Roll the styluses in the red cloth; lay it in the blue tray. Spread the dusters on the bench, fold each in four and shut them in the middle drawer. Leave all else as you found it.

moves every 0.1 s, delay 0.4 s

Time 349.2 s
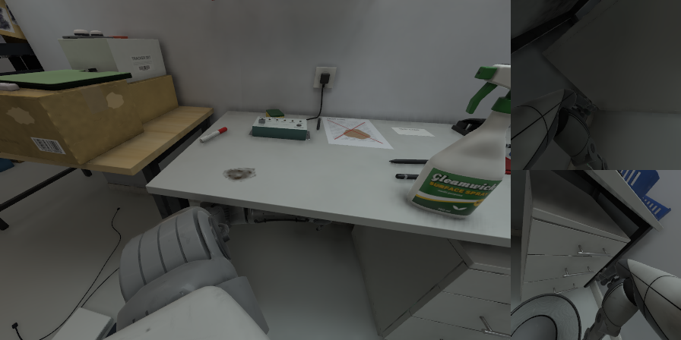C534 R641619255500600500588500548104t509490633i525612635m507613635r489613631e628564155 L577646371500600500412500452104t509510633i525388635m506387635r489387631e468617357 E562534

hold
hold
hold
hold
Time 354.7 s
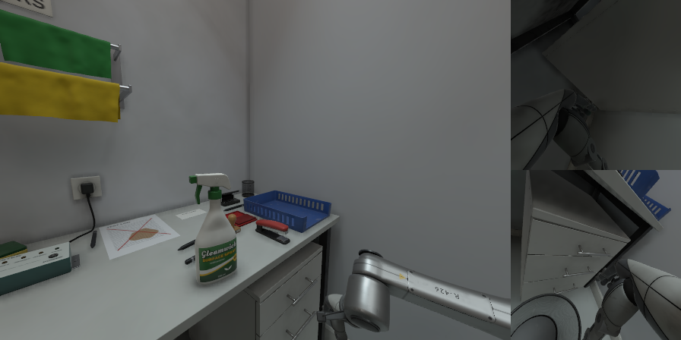C507 R565630354500600500517500599104t509490633i525612635m507613635r489613631e635576282 L435657375500600500483500401104t509510633i525388635m506387635r489387631e378628282 E510507

hold
hold
hold
hold
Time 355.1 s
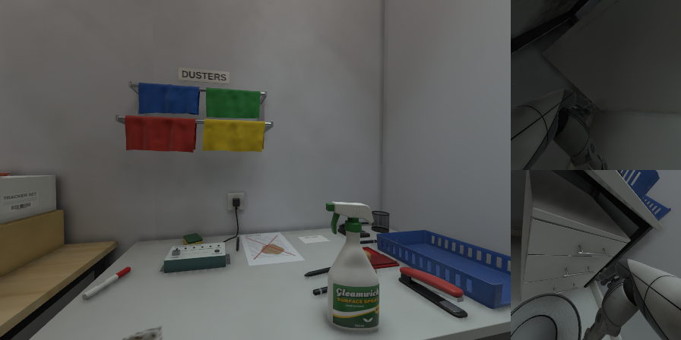C500 R622633302500600500566500575104t509490633i525612635m507613635r489613631e645578204 L522660388500600500434500425104t509510633i525388635m506387635r489387631e425630337 E541500

hold
hold
hold
R500478502
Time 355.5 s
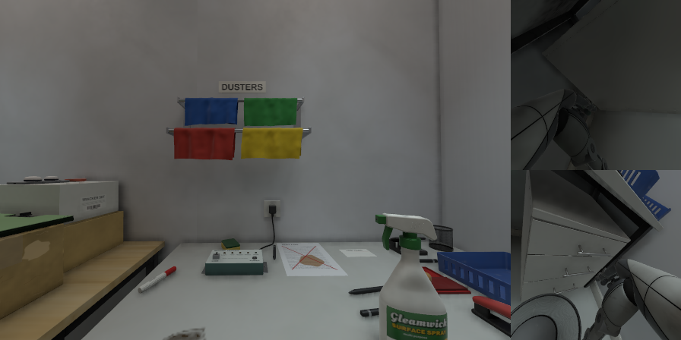C499 R631633285500600500575500566104t509490633i525612635m507613635r489613631e640579185 L543660384500600500425500434104t509510633i525388635m506387635r489387631e440631346 E549499

R500456504
R500443505
R500445505
R501445505
R501445505
R500445505
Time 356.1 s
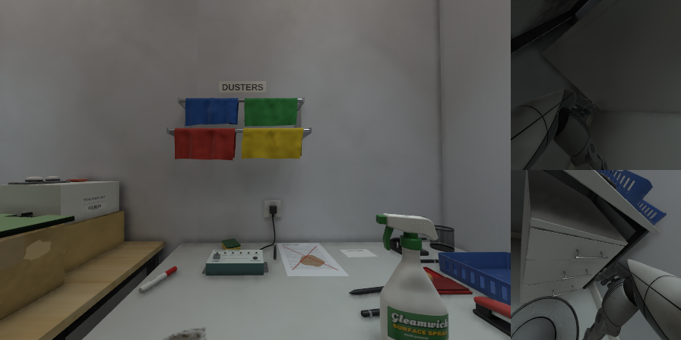C499 R631625286500600500575500566104t509490633i525612635m507613635r489613631e641574186 L543660384500600500425500434104t509510633i525388635m506387635r489387631e440631346 E549499

R500445505
R500445505
R500445505
R500445505
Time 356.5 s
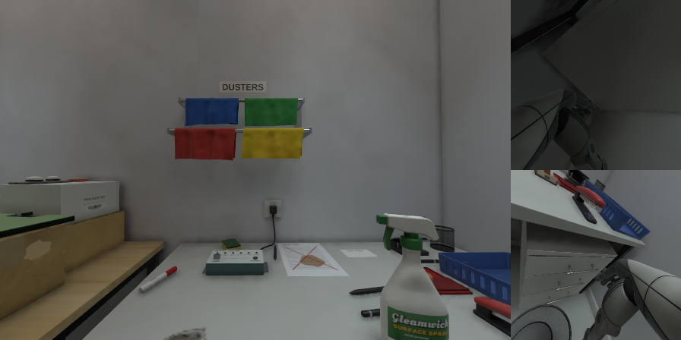C499 R632603288500600500575500566104t509490633i525612635m507613635r489613631e641563189 L543660384500600500425500434104t509510633i525388635m506387635r489387631e440631346 E549499

R500445504
R500446504
R500445505
R500445505e491475519
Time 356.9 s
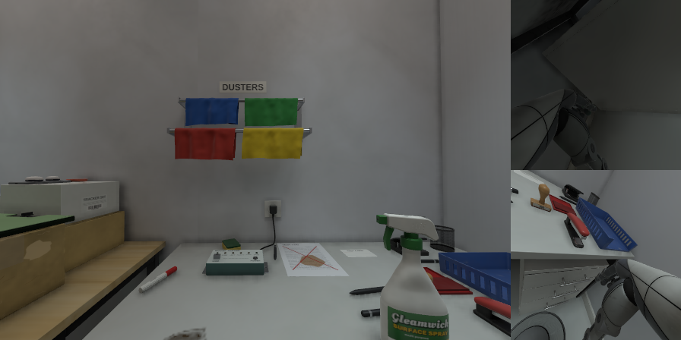C499 R632581290500600500575500566104t509490633i525612635m507613635r489613631e640552193 L543660384500600500425500434104t509510633i525388635m506387635r489387631e440631346 E549499

R500449504
R499467502
R499487500
hold
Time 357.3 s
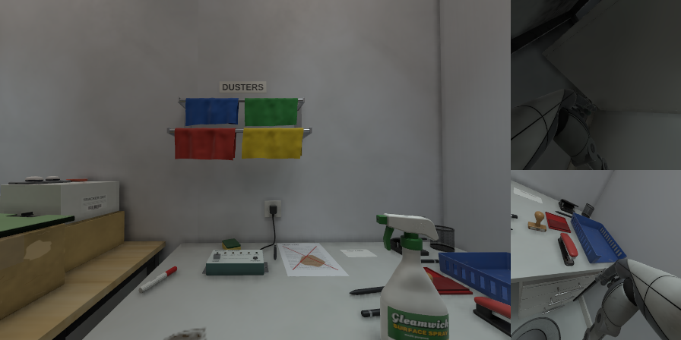C499 R632558293500600500575500566104t509490633i525612635m507613635r489613631e637540199 L543660384500600500425500434104t509510633i525388635m506387635r489387631e440631346 E549499

hold
hold
hold
hold
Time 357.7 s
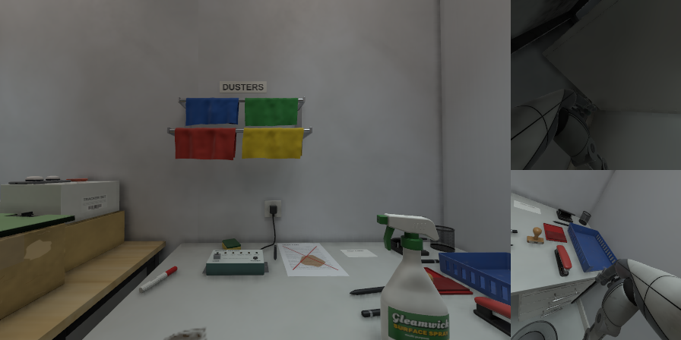C499 R632544294500600500575500566104t509490633i525612635m507613635r489613631e635533203 L543660383500600500425500434104t509510633i525388635m506387635r489387631e440631346 E549499

R500499498
hold
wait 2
B498498500
B494493500
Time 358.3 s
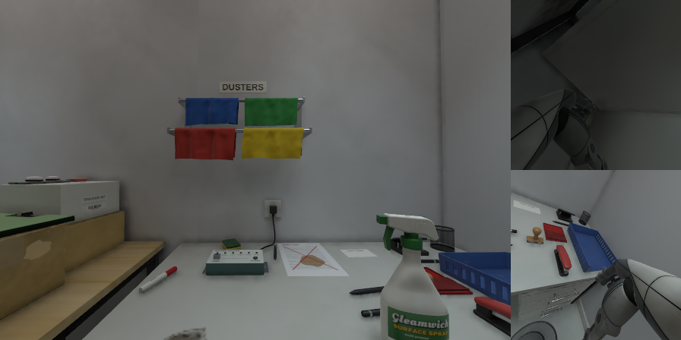C499 R632544294500600500575500566104t509490633i525612635m507613635r489613631e635533203 L543660383500600500425500434104t509510633i525388635m506387635r489387631e440631346 E549499

B487485500
B480476500
B473467500
B468460500
B463455500
